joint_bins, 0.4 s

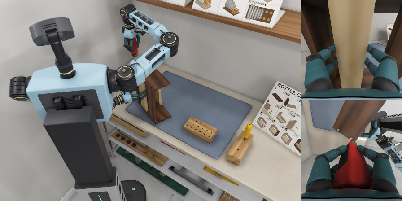R joints 102 55 -86 99 -80 102 73, 476 -253 447, 0 2 -100, -88 47 1, 20, tips 19 -17 129, 19 18 129, -19 17 129, -19 -15 129. L joints 31 -4 -91 62 70 25 56, 386 -274 190, 45 -89 0, -89 -45 0, 62, tips 19 38 130, 19 -40 131, -19 -40 131, -19 38 131. Torso joints 924. Base. Camera -820 -357 1291, 71 2 -71, -5 -100 -8

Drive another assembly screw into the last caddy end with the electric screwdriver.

127 129 128 128 127 127 128 10 128 128 128 128 128 128 128 128 128 128 128 128 128 128 128 128 128 128 128 109 128 128 128 128 128 128 128 128 128 128 128 128 128 128 128 128
